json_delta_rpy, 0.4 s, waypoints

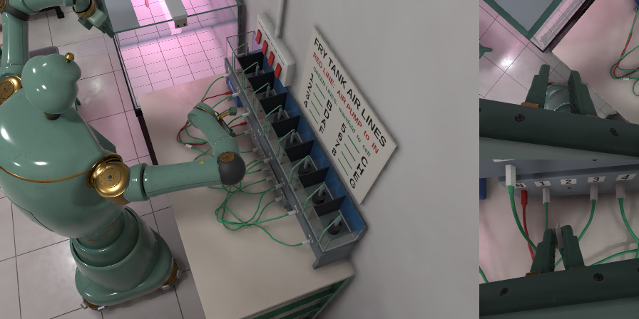R 533 -251 121, 52 -16 -84, -32 -95 -1, 12. L 434 237 383, 35 0 -94, 1 -100 0, 26. Base. Camera -122 -835 1351, 41 33 -85, 65 -76 2

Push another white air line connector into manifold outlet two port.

{"right": {"position": {"x": 29.8, "y": -20.6, "z": -39.8}, "rotation": {"roll": -0.2, "pitch": 0.0, "yaw": -8.5}, "grip": 0.00}, "left": {"position": {"x": 0.1, "y": 0.0, "z": -0.3}}, "base": {"forward": -0.1, "left": 0.0, "turn_left": 0.0}}
